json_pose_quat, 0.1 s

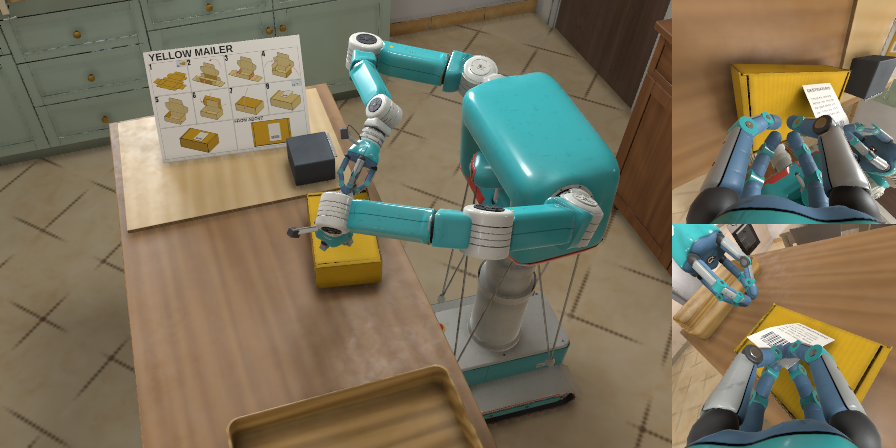R 494 4 155, 60 65 -47, -8 -54 -84, 0, tips 0 -5 122, 6 0 122, 0 6 121, -6 0 122. L 562 137 157, -9 -49 -86, 68 -67 31, 13, tips 0 13 123, 13 0 123, 0 -13 123, -14 0 123. Base. Camera 792 1161 1329, -15 -66 -73, -97 24 -2
{"right": {"position": [0.494, 0.004, 0.155], "rotation": [0.442, -0.839, 0.184, -0.260], "gripper": 0.000, "thumb": [0.000, -0.005, 0.122], "index": [0.006, 0.000, 0.122], "middle": [0.000, 0.006, 0.121], "ring": [-0.006, 0.000, 0.122]}, "left": {"position": [0.562, 0.137, 0.157], "rotation": [0.222, 0.902, 0.343, -0.137], "gripper": 0.013, "thumb": [0.000, 0.013, 0.123], "index": [0.013, 0.000, 0.123], "middle": [0.000, -0.013, 0.123], "ring": [-0.014, 0.000, 0.123]}, "base": [0.000, 0.000, 0.000]}

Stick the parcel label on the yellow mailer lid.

{"right": {"position": [0.486, 0.005, 0.146], "rotation": [0.435, -0.840, 0.167, -0.279], "thumb": [0.000, 0.014, 0.107], "index": [-0.021, 0.000, 0.099], "middle": [0.000, -0.019, 0.101], "ring": [0.023, 0.000, 0.098]}, "left": {"position": [0.562, 0.113, 0.152], "rotation": [0.218, 0.897, 0.357, -0.141], "gripper": 0.014, "thumb": [0.000, 0.014, 0.123], "ring": [-0.013, 0.000, 0.123]}}
